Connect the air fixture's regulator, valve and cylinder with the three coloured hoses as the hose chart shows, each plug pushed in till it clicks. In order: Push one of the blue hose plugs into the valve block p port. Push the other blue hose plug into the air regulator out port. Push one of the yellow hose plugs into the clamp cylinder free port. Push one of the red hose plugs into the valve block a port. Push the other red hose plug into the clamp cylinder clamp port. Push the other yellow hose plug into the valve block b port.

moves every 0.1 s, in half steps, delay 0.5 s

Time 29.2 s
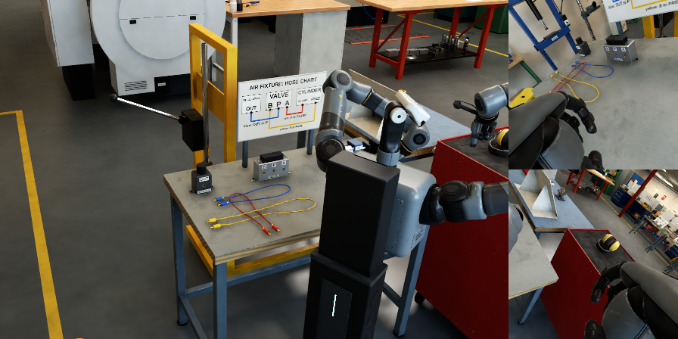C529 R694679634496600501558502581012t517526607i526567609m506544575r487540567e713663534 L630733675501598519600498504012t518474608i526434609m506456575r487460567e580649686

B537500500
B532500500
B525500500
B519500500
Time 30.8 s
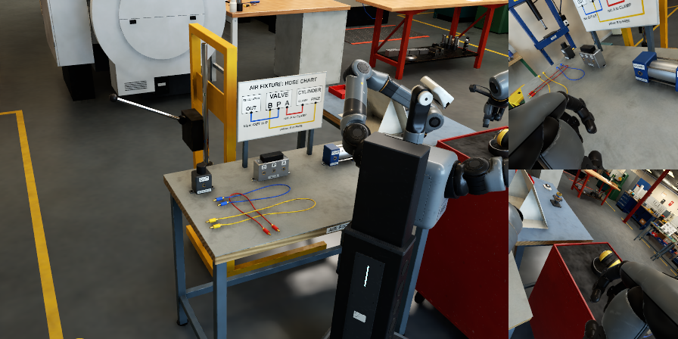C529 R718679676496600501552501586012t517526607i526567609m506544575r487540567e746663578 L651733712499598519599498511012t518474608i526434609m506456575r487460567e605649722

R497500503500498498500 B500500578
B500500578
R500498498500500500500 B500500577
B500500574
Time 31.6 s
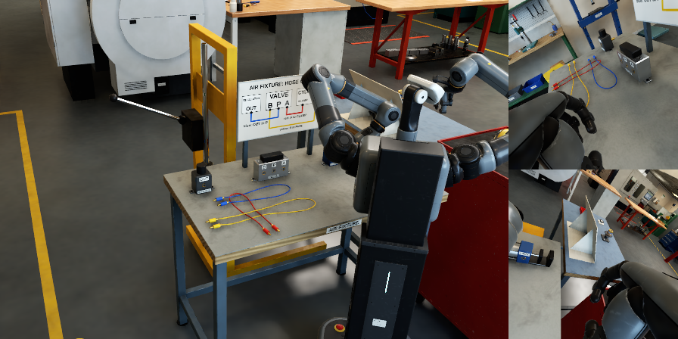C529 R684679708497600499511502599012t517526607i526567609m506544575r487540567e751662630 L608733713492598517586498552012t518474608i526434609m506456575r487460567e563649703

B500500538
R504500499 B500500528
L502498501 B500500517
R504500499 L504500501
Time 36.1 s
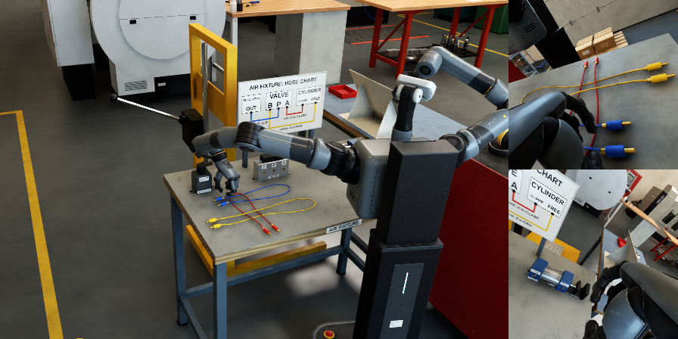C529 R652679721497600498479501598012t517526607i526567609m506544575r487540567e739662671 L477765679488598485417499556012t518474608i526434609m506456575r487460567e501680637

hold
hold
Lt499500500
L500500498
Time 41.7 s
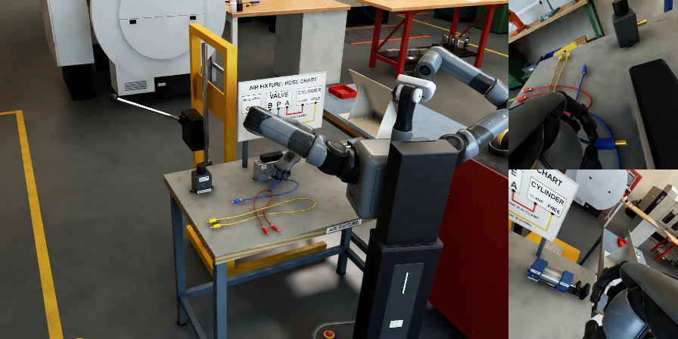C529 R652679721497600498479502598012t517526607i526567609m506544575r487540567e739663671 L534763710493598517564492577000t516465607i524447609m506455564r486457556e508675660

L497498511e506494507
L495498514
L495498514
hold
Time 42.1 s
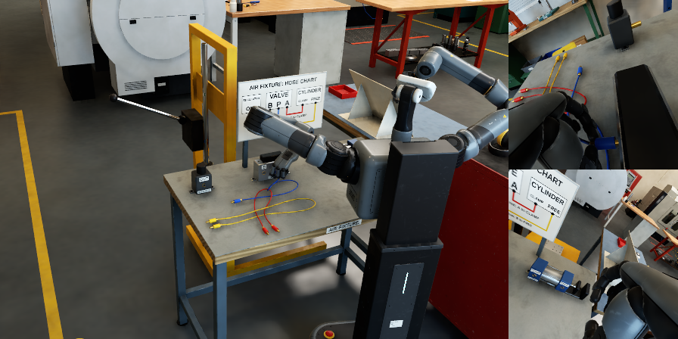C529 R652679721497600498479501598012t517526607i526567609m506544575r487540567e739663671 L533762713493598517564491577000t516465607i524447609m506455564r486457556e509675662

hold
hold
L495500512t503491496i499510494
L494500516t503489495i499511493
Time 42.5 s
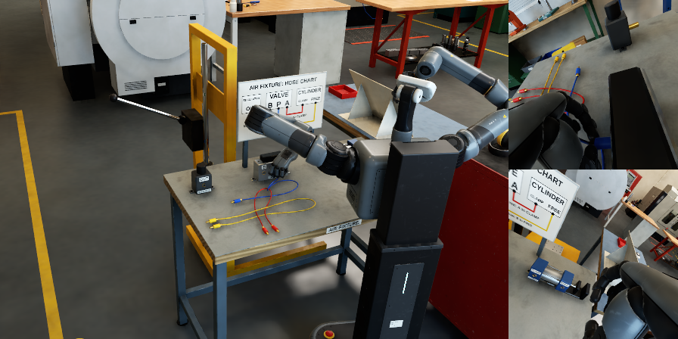C529 R652679721497600498479501598012t517526607i526567609m506544575r487540567e739663671 L532762715493598517564491577000t516465607i525447609m506455564r486457556e510675663

L494500518
L493500522t504490496i499512493
L492500525
L493500522
hold
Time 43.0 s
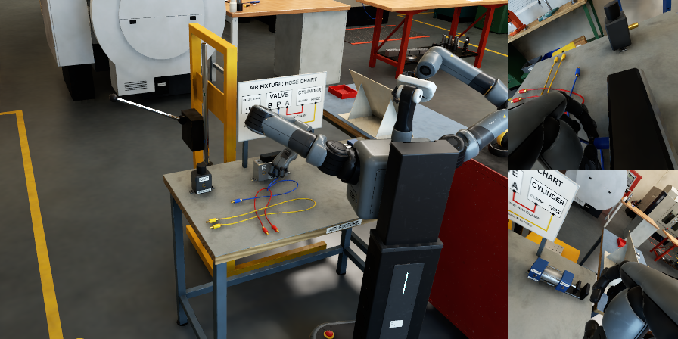C529 R652679721497600498479501598012t517526607i526567609m506544575r487540567e739663671 L531762715493598517564491577000t515464606i525446609m506455564r486457556e510675663

hold
L493500520
hold
hold
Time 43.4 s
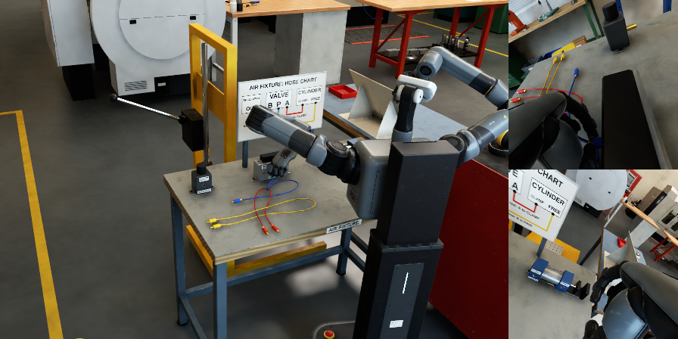C529 R652679720497600498479501598012t517526607i526567609m506544575r487540567e739663671 L531762716493598517563492577000t515462606i525446609m506455564r486457556e510675664

hold
L496500516
L497500511
L500500506
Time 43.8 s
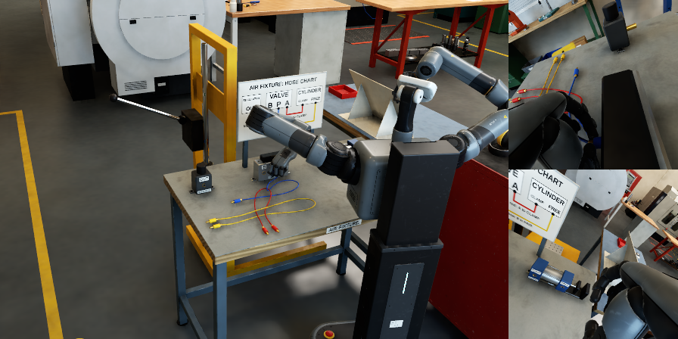C529 R652679720497600498479501598012t517526607i526567609m506544575r487540567e739663671 L531762716493598517563492577000t515462606i525445610m506455564r486457556e510675664

L502500501
L504500499500500500500
L505500497
R500500500 L503498495
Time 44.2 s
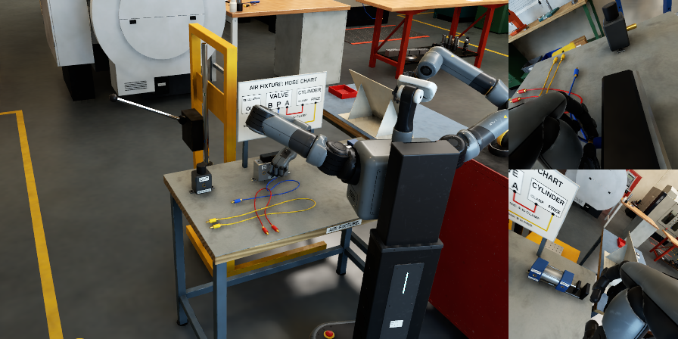C529 R653679720497600498479501598012t517526607i526567609m506544575r487540567e739663671 L531762716493598517563491577000t515462606i525445610m506455564r486457556e510675664

hold
hold
L501500496498500500500t503490495i499513492
Lt502493496i499508494m500501502r500501502
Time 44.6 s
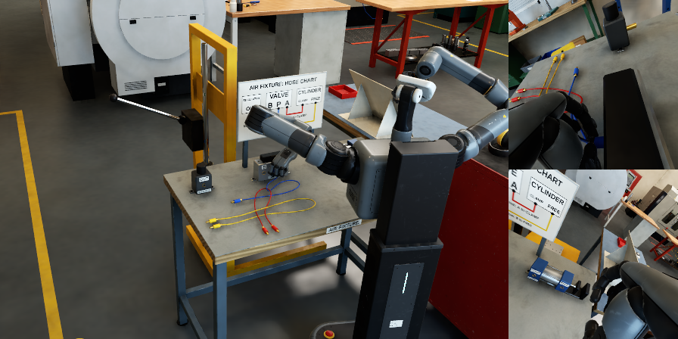C529 R652679721497600498479501598012t517526607i526567609m506544575r487540567e739663671 L531762716493598517563491577000t516463607i525446610m506455564r486457556e510675663

Lt502500499i500499498m500500506r500501505
L503498497t501505500i500493499m500502508r500502509
Lt501505501i501492500m500501508r500501508
Lt501504501i501493501
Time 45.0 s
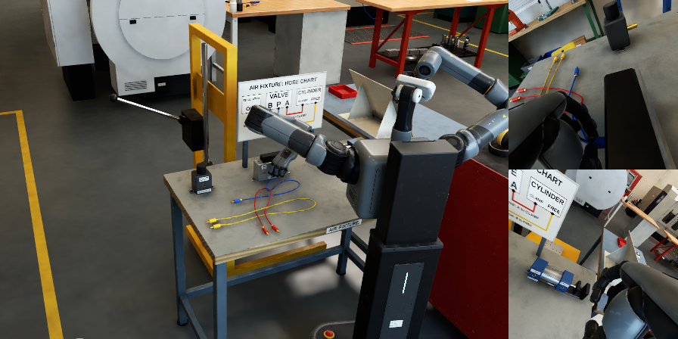C529 R652679721497600498479502598012t517526607i526567609m506544575r487540567e739662671 L532762716493598517563491577000t516463607i525446610m506455564r486457556e510675663

L500500500i500497500r500500502
Li500500499
Li500501500m500500501
L503490495t500499500
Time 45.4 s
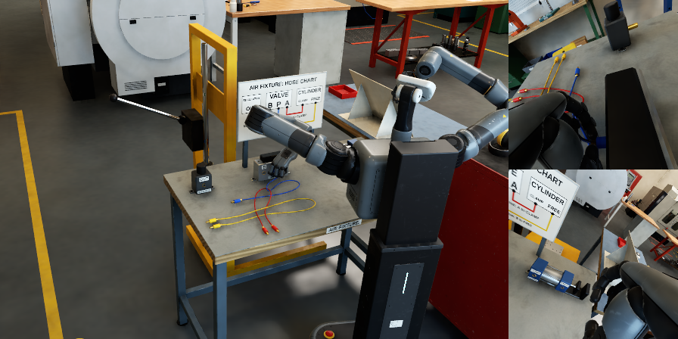C529 R652679721497600498479502598012t517526607i526567609m506544575r487540567e739662671 L532762715493598517563492577001t517466607i525442608m506456571r487460564e510675663

L507478486
L512466474
L515458461500498500500t499503500i500497500
L508460450500488500500t499505500i500495500
L495468448498476499500t500505500
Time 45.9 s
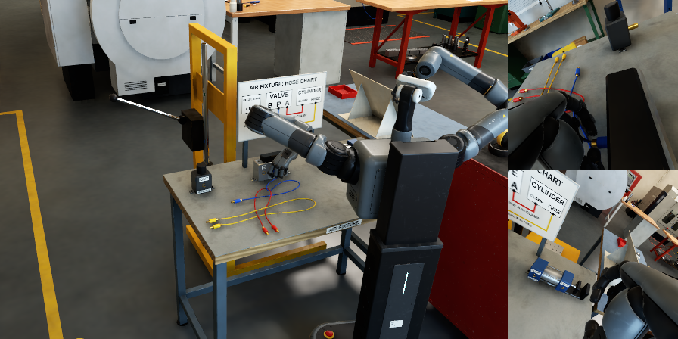C529 R652679721497600498479502598012t517526607i526567609m506544575r487540567e739662671 L532762715493598517563492577006t518470608i525438608m506457574r487460567e510675663

R500500500 L473476451496460499500
L454484458495446497500
L445490463495440495500
L443492465495440495500
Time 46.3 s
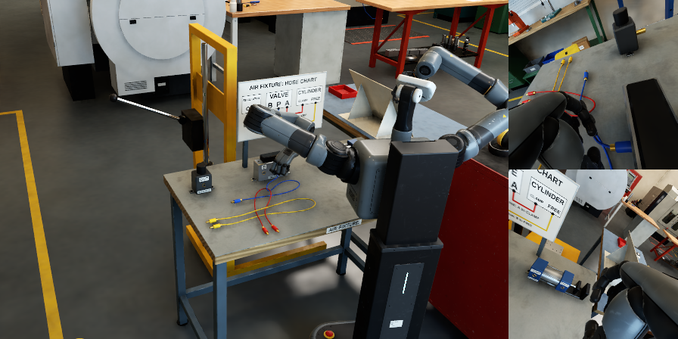C529 R652679721497600498479502598012t517526607i526567609m506544575r487540567e739662671 L534755710493598517563492577005t518469608i525438609m506457575r487460567e508673658

L443494465495442497500
L445498464497442497500
L446500466499440494500
L444504467499440494500
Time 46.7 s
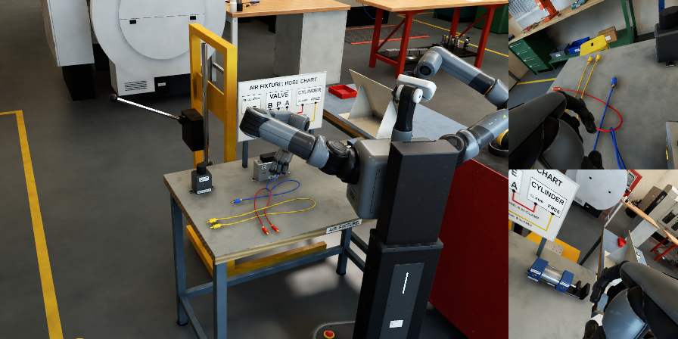C529 R652679721497600498479502598012t517526607i526567609m506544575r487540567e739663671 L529749699489599513538492592012t517474608i526434609m506457575r487460567e505672647

L442510465499442494500
L442512465499442494500
L443514465501442496500
L446520466501444496500
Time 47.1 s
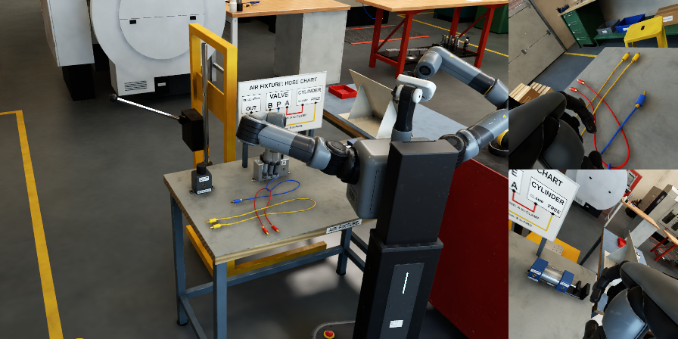C529 R652679721497600498479502598012t517526607i526567609m506544575r487540567e739663671 L517748691488599505493495600012t518474608i526434609m506457575r487460567e502674636

L453536469501452496500
L463548476501462498500
L481544488502478500500
L495530497
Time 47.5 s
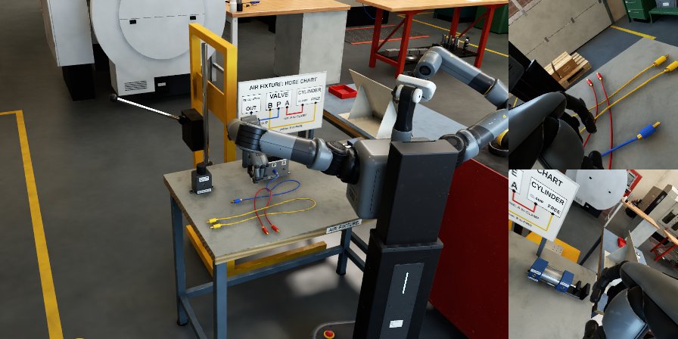C529 R652679721497600498479502598012t517526607i526567609m506544575r487540567e739663671 L505750683492600499449497586012t518474608i526434609m506457575r487460567e501676626

L500514498500500500500
hold
hold
hold
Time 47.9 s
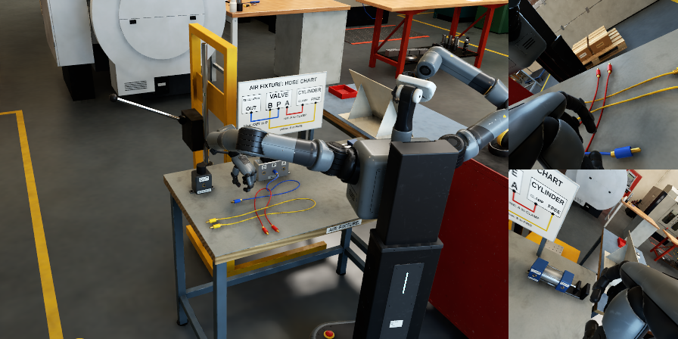C529 R652679721497600498479501598012t517526607i526567609m506544575r487540567e739663671 L494757676496600497421499561012t518474608i526434609m506457575r487460567e502677621

L503512503502500500500
L505524505502498500500
L503534505
L503540503
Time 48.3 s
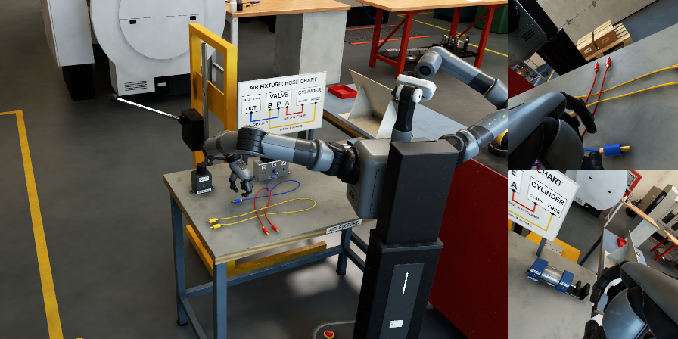C529 R652679721497600498479502598012t517526607i526567609m506544575r487540567e739663671 L494761675496600497419498559012t518474608i526434609m506457575r487460567e501677621

L502532501502500500500
L500518500
L500508500
L500502500500500500500
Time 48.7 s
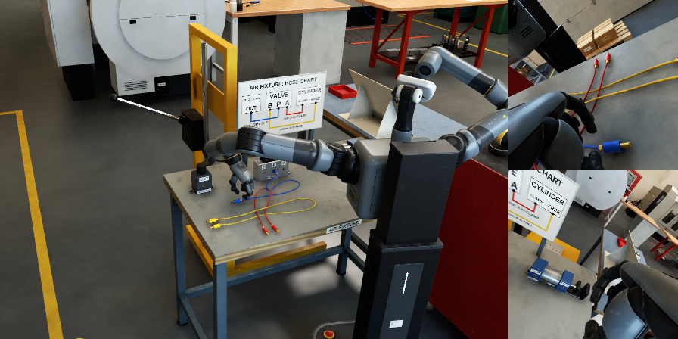C529 R652679721497600498479501598012t517526607i526567609m506544575r487540567e739663671 L494765676496600498418498558012t518474608i526434609m506457575r487460567e501678622

hold
hold
L498502500500498500500i500499501
L498500499500496500500
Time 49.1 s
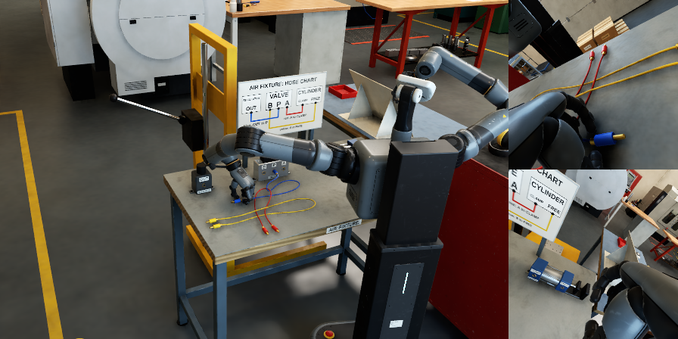C529 R652679721497600498479501598012t517526607i526567609m506544575r487540567e739663671 L495771676497600498418498558012t518474608i526434608m506457575r487460567e501679625

L498500499500496500500t499500500
L498502499500496500500t500497500i500502501
Lt500495500i500505500
hold
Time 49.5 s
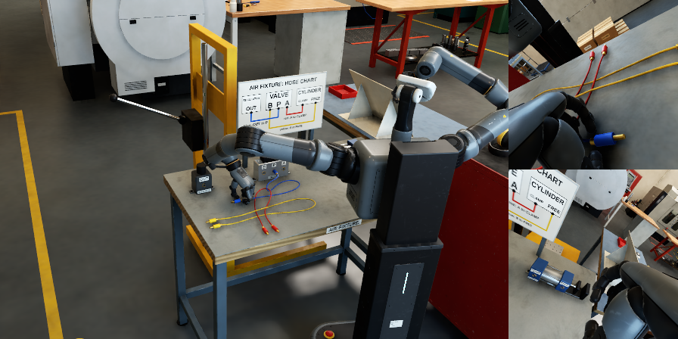C529 R652679721497600498479501598012t517526607i526567609m506544575r487540567e739663671 L495771676497600498418498558012t518474608i526434608m506457575r487460567e501679625

Li500505500
Li500505500
Lt500499500i500505500
Lt500498500i500505500
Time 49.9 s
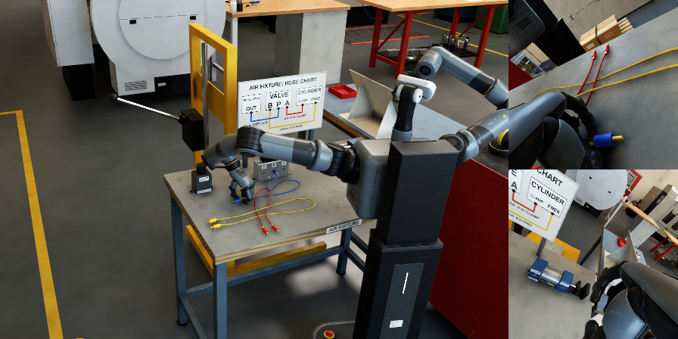C529 R652679721497600498479501598012t517526607i526567609m506544575r487540567e739663671 L494770676497600498417499555010t517473608i526434609m506457575r487460567e501679625

Lt500497500i500505500
Lt500500499i500501500
Lt500498498i500502498m500500499r500500499
Lt501495497i500504497m500500497r500500497
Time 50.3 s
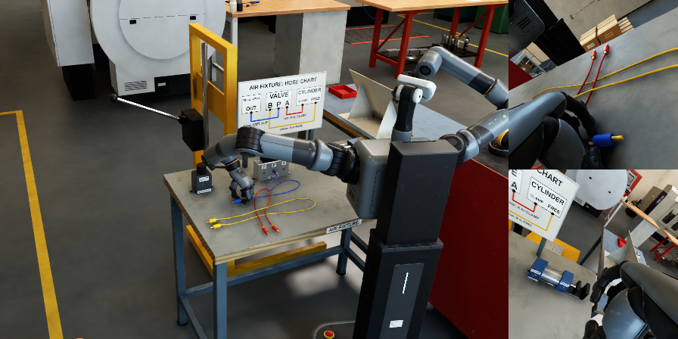C529 R652679721497600498479501598012t517526607i526567609m506544575r487540567e739663671 L494771676497600498417498555003t518469608i525441609m506457575r487460567e501679625

Lt501496498i500503498
L500496500t500498500i500502500m500500497r500500497
L500486500500502500500m500500497r500500497
L500472500500506500500m500500497r500500497
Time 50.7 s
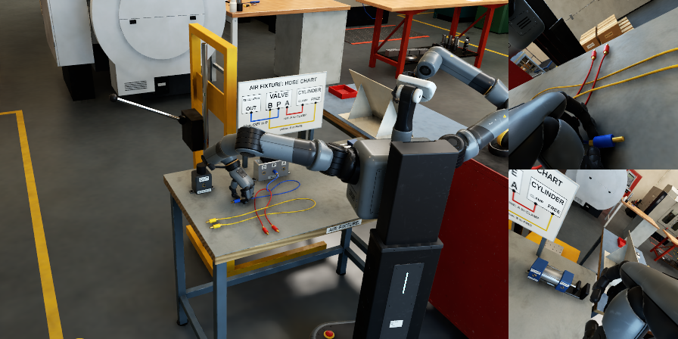C529 R652679721497600498479501598012t517526607i526567609m506544575r487540567e739663671 L494771676497600498417498555002t517469607i525444609m506457575r487460567e501679625

L499446496500516500500t501497500i500503499m500500497r500500497
L495428487500526502500m500500497r500499498
L486434471499542504500m500499498
L478452456497554505500t501496498i500503498m500499498r500499499
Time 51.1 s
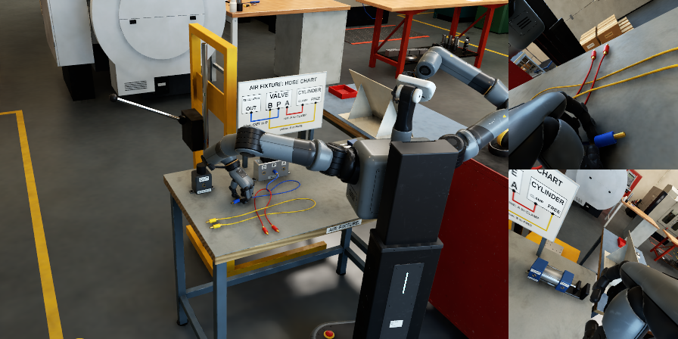C529 R652679721497600498479502598012t517526607i526567609m506544575r487540567e739663671 L494770676497600498417498555000t517467606i525445608m506456571r487460563e501679625

L474472449498560507500t501495498i500504498m500499498r500499498
L472488447498562509500i500505498m500500498
L470498454498562509500t501494498m500500498r500499498
L468502465498562509500i500506497e512500460
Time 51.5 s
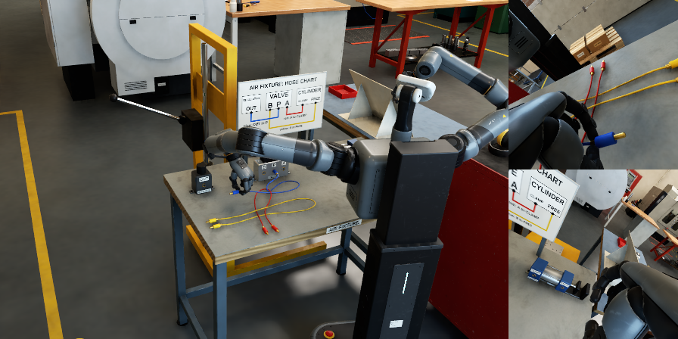C529 R652679721497600498479502598012t517526607i526567609m506544575r487540567e739663671 L493758674496600499427497568000t517466607i525446608m506456567r487459560e502677620

L467504475500562508500t501494497
L465506486502562508500t501493497
L464510495502562508500m500500499
L462512506502562508500
